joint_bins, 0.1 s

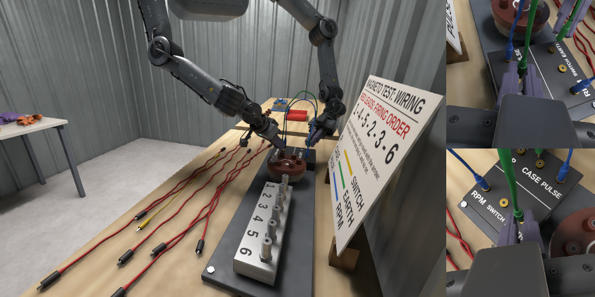R joints 23 2 -48 51 -49 -16 -8, 382 123 97, -5 70 -71, 100 8 0, 10. L joints 35 45 -104 57 17 45 49, 410 249 99, 29 -84 -45, -94 -33 1, 10. Torso joints 743. Base. Camera 982 -361 396, -85 36 -39, 39 92 -2

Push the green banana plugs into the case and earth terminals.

128 127 128 127 128 128 128 1 128 128 128 128 128 128 128 0 128 128 128 128
